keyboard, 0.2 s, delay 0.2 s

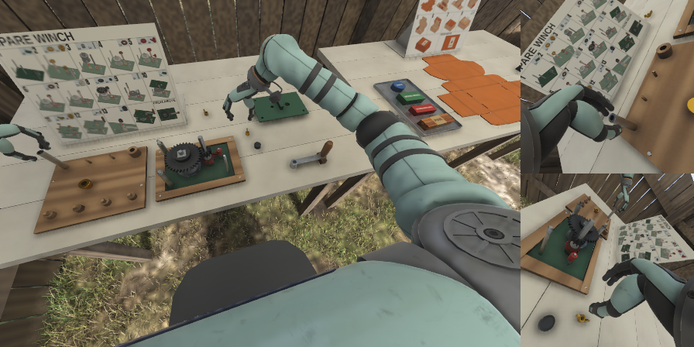R -47 384 424, 0 100 0, -100 0 6, 44, tips 13 11 105, 20 68 105, 5 68 105. L -595 405 288, 0 100 0, -15 0 -99, 26, tips 13 -20 104, 20 -58 105, 5 -59 105. Base. Camera 499, 3 87 50, 100 -4 0

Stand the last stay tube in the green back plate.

L> f1
